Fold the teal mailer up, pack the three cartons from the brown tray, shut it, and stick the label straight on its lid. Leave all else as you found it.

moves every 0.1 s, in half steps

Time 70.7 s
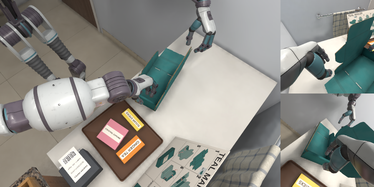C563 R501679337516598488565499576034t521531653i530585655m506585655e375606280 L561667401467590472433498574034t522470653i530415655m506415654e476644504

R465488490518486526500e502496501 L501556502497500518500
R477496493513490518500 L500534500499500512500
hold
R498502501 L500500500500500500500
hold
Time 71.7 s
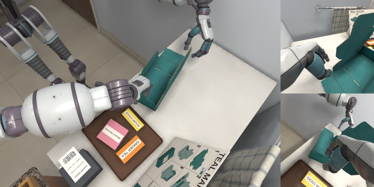C563 R496678336504600497559500580034t521531653i530585655m506585655e376606280 L561674401459586471434493575034t522470653i530415655m506415654e475646500

hold
hold
hold
R502512494500490500500 L500500500
R501522488500480500500
R501526490499484502500
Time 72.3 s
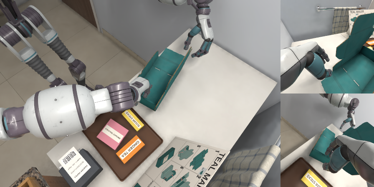C563 R495680335505600497554500584034t521531653i530585655m506585655e376608281 L561674401459586471434493575034t522470653i530415655m506415654e475646501

R502520494500492500500
R501520498
R499524498
R499526496
Ri500503501
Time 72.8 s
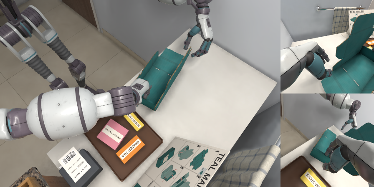C563 R496681335506600499551498586033t521531653i530583654m506585655e377610282 L560674402459586471434493575034t522470653i530415655m506415654e475646501

hold
hold
R499522496
Ri500503502
R499518496
R499498498495502503500
